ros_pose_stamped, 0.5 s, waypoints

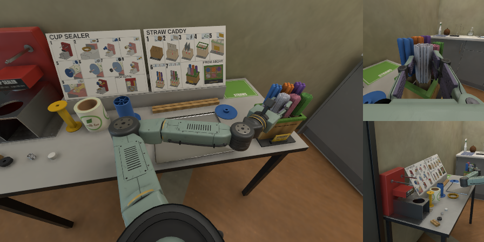R 598 -455 196, 49 -87 1, -87 -49 0, 40. Base. Camera 236 -14 550, 69 -12 -72, -17 -98 0
pose: {position: {x: 0.5979, y: -0.4551, z: 0.1963}, orientation: {x: 0.608, y: -0.357, z: 0.612, w: 0.359}}
gripper: {position: 0.0405}
base: {forward: 0.0000, left: 0.0000, turn_left: 0.000}

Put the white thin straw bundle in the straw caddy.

pose: {position: {x: 0.5977, y: -0.4552, z: 0.1863}, orientation: {x: 0.609, y: -0.359, z: 0.611, w: 0.358}}
gripper: {position: 0.0386}
base: {forward: 0.0000, left: 0.0002, turn_left: 0.000}
